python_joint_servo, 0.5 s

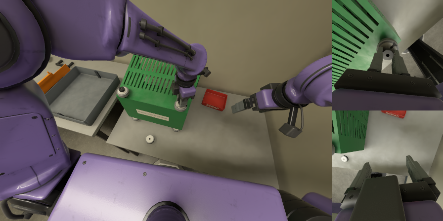R joints 111 82 99 139 -39 -117 87, 372 -254 399, 29 5 -96, 18 -98 0, 91. L joints 160 -11 36 104 13 -63 171, 409 -11 337, 0 0 -100, -91 -41 0, 26. Torso joints 746. Base. Head 9 60. Camera 116 11 745, 50 8 -86, 16 -99 0
right.servo_j([1.932, 1.428, 1.727, 2.422, -0.681, -2.045, 1.520])
right.gripper.move(0.091)
left.servo_j([2.797, -0.191, 0.637, 1.811, 0.233, -1.104, 2.991])
left.gripper.move(0.026)
torso.move(0.746)
base.move(0.000, 0.000, 0.000)
head.move(0.162, 1.041)

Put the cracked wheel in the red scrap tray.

right.servo_j([1.933, 1.431, 1.728, 2.424, -0.682, -2.044, 1.519])
left.servo_j([2.813, -0.201, 0.631, 1.813, 0.256, -1.109, 3.024])
left.gripper.move(0.000)
